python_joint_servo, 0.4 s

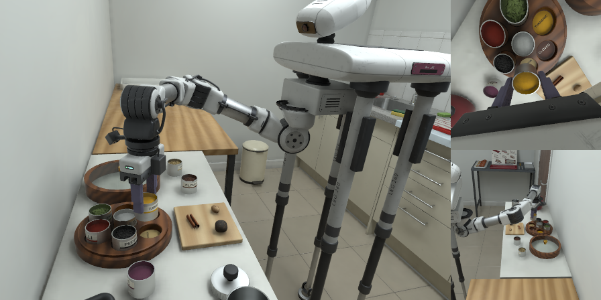R joints 22 111 -87 83 -69 95 -82, 756 210 116, -1 0 -100, -58 -82 0, 51. Torso joints 566. Base. Camera 827 805 485, -37 -85 -38, -93 37 7
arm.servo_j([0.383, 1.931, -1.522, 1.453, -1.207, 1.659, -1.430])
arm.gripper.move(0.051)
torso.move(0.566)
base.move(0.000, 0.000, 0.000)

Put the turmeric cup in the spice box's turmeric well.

arm.servo_j([0.527, 1.913, -1.509, 1.430, -1.232, 1.681, -1.593])
arm.gripper.move(0.044)
